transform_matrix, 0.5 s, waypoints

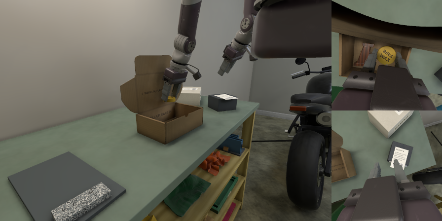R 364 -299 221, 52 -23 -83, -16 -97 17, 40. L 492 -34 128, 35 0 -94, -3 -100 -1, 52. Base. Camera 39 517 285, 62 -72 -30, -76 -65 -2
right matrix: 0.842 -0.159 0.515 0.364 -0.044 -0.973 -0.228 -0.299 0.537 0.169 -0.826 0.221; gripper: 0.040
left matrix: 0.936 -0.030 0.350 0.492 -0.032 -0.999 -0.002 -0.034 0.350 -0.010 -0.937 0.128; gripper: 0.052
base: 0.000 0.000 0.000

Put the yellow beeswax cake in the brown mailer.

right matrix: 0.842 -0.156 0.517 0.364 -0.040 -0.973 -0.228 -0.298 0.538 0.171 -0.825 0.221
left matrix: 0.935 -0.038 0.352 0.493 -0.036 -0.999 -0.012 -0.051 0.353 -0.001 -0.936 0.128; gripper: 0.047
base: 0.001 0.000 0.000
